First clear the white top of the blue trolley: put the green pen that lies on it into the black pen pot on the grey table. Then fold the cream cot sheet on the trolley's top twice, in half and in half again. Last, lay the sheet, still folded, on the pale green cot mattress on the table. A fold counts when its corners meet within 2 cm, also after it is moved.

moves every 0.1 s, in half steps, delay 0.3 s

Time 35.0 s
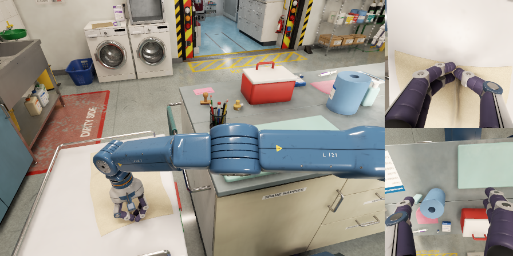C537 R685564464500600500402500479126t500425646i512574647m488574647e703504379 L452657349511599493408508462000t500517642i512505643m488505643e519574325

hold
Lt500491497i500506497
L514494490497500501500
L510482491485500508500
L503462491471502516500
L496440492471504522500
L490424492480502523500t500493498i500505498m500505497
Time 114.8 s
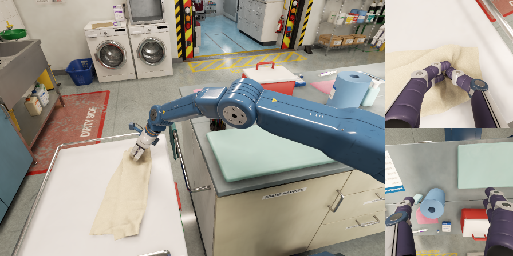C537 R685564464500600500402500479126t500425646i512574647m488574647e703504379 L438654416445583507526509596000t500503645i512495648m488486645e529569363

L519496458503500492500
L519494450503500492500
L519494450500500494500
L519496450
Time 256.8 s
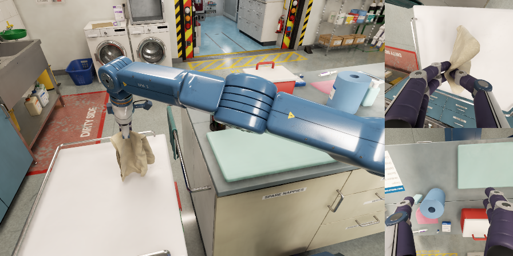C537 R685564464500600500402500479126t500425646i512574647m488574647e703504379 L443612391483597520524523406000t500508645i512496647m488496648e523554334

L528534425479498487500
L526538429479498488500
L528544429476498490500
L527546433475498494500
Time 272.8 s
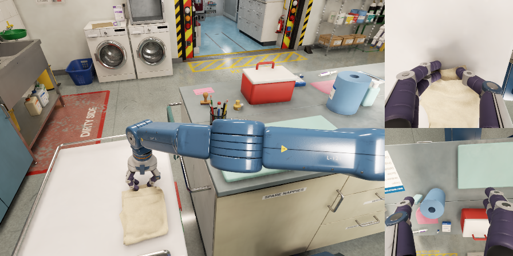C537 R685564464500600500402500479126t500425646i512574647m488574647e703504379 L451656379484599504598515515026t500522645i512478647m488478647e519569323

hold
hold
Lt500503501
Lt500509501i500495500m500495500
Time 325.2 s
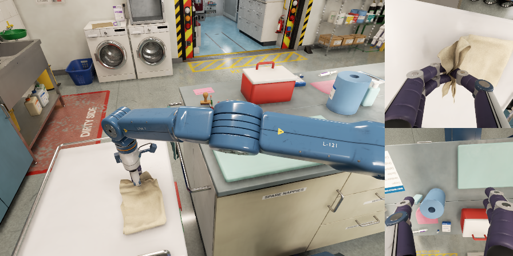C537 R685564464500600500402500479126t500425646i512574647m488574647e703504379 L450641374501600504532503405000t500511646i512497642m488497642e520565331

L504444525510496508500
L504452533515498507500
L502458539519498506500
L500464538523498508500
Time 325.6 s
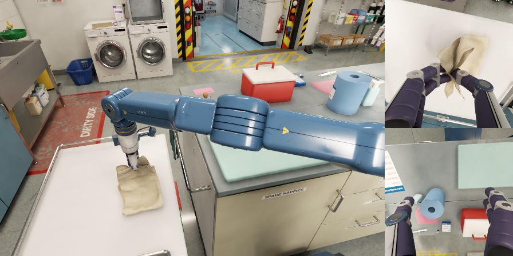C537 R685564464500600500402500479126t500425646i512574647m488574647e703504379 L448629379495600507534508406000t500511646i512497642m488497642e521560329

L499466540524496510500
L500466538523496512500
L500466538523496512500
L499468540524498510500
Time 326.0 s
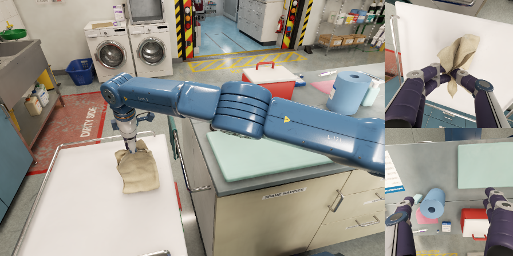C537 R685564464500600500402500479126t500425646i512574647m488574647e703504379 L446620390490597520535522409000t500511646i512497642m488497642e522556333

L501468540525498508500
L500470538523498508500
L502472530521498505500
L506480513514500503500
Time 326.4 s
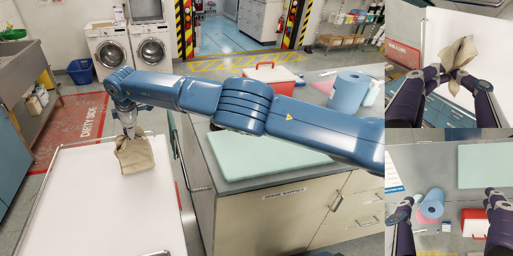C537 R685564464500600500402500479126t500425646i512574647m488574647e703504379 L442613403480591537534542416000t500511646i512497642m488497642e523554334

hold
L513496487502500501500
hold
hold
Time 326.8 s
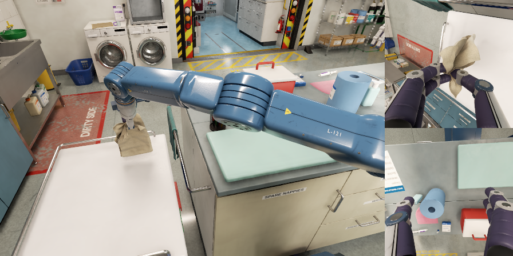C537 R685564464500600500402500479126t500425646i512574647m488574647e703504379 L440609411478585547533552421000t500511646i512497642m488497642e523554337

hold
hold
hold
hold
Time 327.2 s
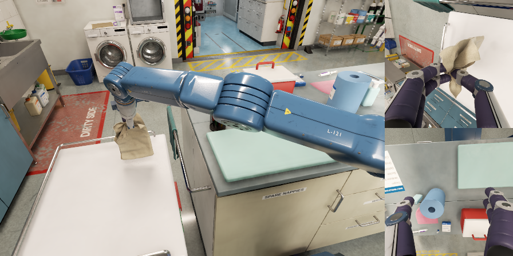C537 R685564464500600500402500479126t500425646i512574647m488574647e703504379 L440609411478585548533553422000t500511646i512497642m488497642e523554337

hold
hold
hold
hold
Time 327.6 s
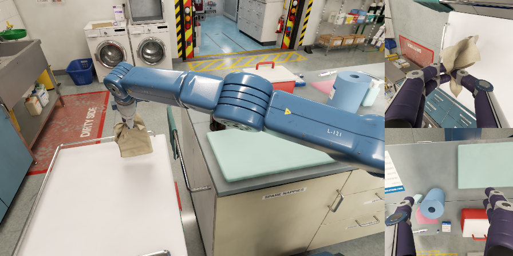C537 R685564464500600500402500479126t500425646i512574647m488574647e703504379 L440609411478585548533553422000t500511646i512497642m488497642e523554337

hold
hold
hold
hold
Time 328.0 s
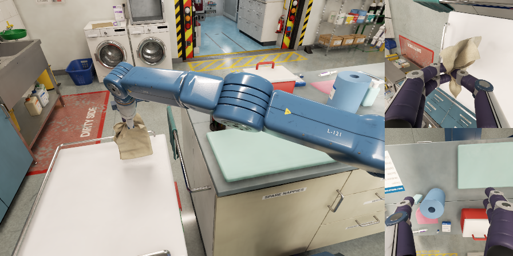C537 R685564464500600500402500479126t500425646i512574647m488574647e703504379 L440609411478585548533553422000t500511646i512497642m488497642e523554337

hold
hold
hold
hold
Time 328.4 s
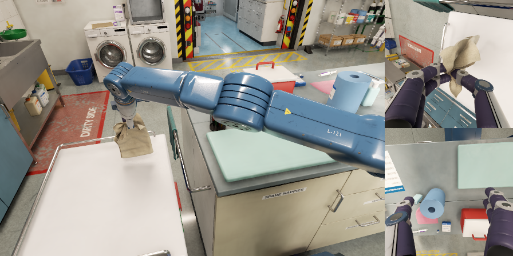C537 R685564464500600500402500479126t500425646i512574647m488574647e703504379 L440609411478585548533553422000t500511646i512497642m488497642e523554337

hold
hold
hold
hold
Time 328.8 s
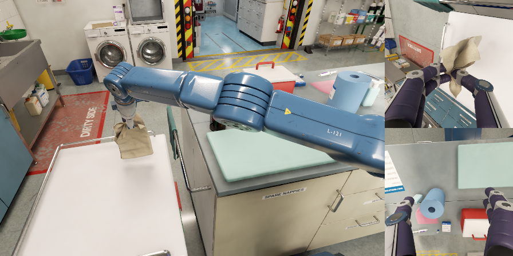C537 R685564464500600500402500479126t500425646i512574647m488574647e703504379 L440609411478585548533553422000t500511646i512497642m488497642e523554337

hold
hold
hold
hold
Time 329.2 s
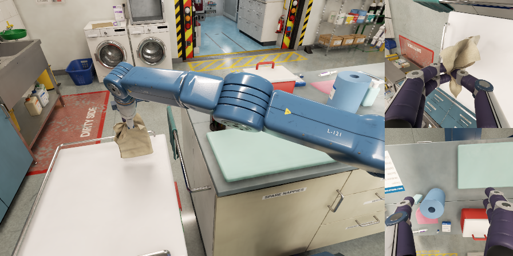C537 R685564464500600500402500479126t500425646i512574647m488574647e703504379 L440609411478585548533553422000t500511646i512497642m488497642e523554337

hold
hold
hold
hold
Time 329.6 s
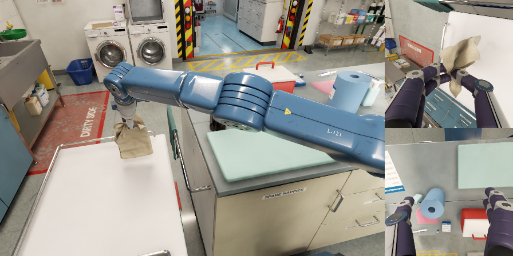C537 R685564464500600500402500479126t500425646i512574647m488574647e703504379 L440609411478585548533553422000t500511646i512497642m488497642e523554337

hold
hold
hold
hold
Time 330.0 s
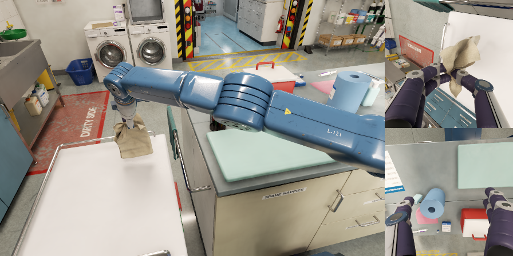C537 R685564464500600500402500479126t500425646i512574647m488574647e703504379 L440609411478585548533553422000t500511646i512497642m488497642e523554337

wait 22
L514516477501500498500
L517538468500502494500
L521544456499502491500
L524540449494502492500
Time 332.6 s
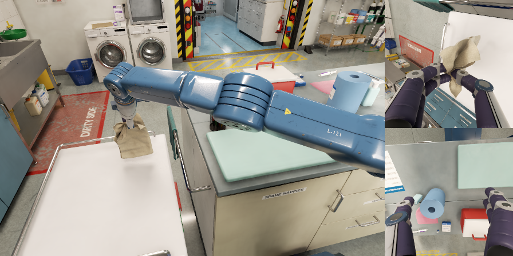C537 R685564464500600500402500479126t500425646i512574647m488574647e703504379 L440609411478585548533553422000t500511646i512497642m488497642e523554337

L526534441488502492500
L527528439484502490500
L529526438483502488500
L530528436481502487500
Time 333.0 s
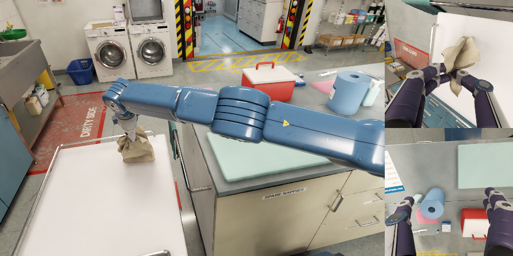C537 R685564464500600500402500479126t500425646i512574647m488574647e703504379 L443621403485588545534547419000t500511646i512497642m488497642e521559331

L527528439480502489500
L526530441480500491500
L528532442477500492500
L529534445477500494500
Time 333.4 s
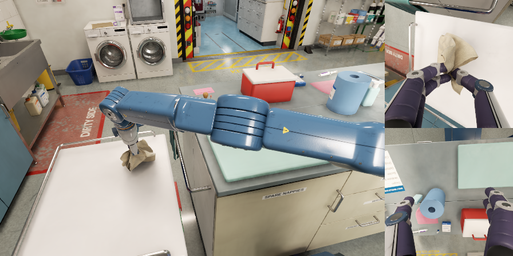C537 R685564464500600500402500479126t500425646i512574647m488574647e703504379 L446627394493593535536535414000t500511646i512497642m488497642e521561329

L528536448478502497500
L526538450480502497500
L523536451480500495500
L521530456484500497500
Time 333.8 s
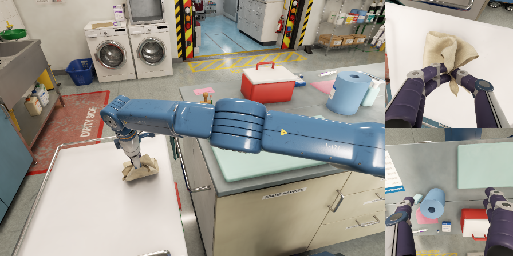C537 R685564464500600500402500479126t500425646i512574647m488574647e703504379 L449636384498598520537519409000t500511646i512497642m488497642e520563329

L519514470490500499500
hold
hold
hold
